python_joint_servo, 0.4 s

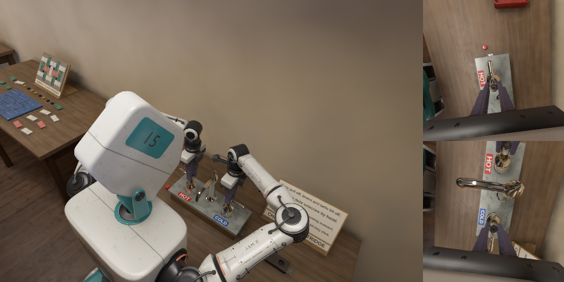R joints 113 27 -103 96 -69 86 -28, 451 -94 1014, 0 0 -100, 100 7 0, 23. L joints 118 29 -108 101 114 -82 -20, 437 107 1014, 0 0 -100, 100 7 0, 23. Torso joints 351. Base. Camera -149 -398 1886, 62 44 -65, 63 -77 7
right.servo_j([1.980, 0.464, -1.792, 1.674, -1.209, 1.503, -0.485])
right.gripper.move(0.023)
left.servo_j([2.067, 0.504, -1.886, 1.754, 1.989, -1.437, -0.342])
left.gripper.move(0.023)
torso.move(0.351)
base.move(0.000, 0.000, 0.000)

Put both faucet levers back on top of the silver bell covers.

right.servo_j([1.938, 0.468, -1.815, 1.697, -1.252, 1.459, -0.471])
right.gripper.move(0.000)
left.servo_j([2.022, 0.508, -1.905, 1.780, 1.941, -1.395, -0.333])
left.gripper.move(0.000)
